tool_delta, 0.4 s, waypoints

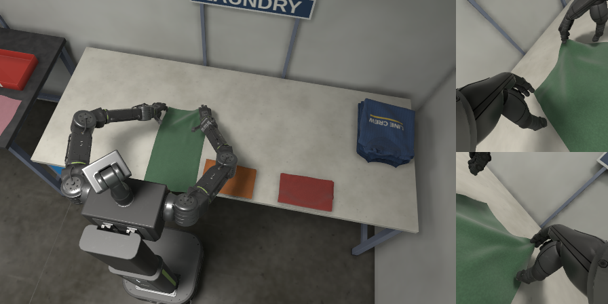R -106 1617 1037, -7 94 33, -19 -34 92, 61, tips 12 3 104, 18 78 106, 4 76 105, -11 75 103, -23 76 91. L -316 1583 1020, 4 100 8, -41 9 -91, 55, tips 12 -6 105, 18 -73 105, 3 -73 105, -11 -74 102, -24 -75 92. Base. Camera 2467, 2 89 45, 100 -2 0

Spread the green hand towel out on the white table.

R497499504500500500499t500500500i499497499m500500500r500500500l500501500 L500500500500500500501t500500500i500500500m500500500r500500500l500500500 B500500500
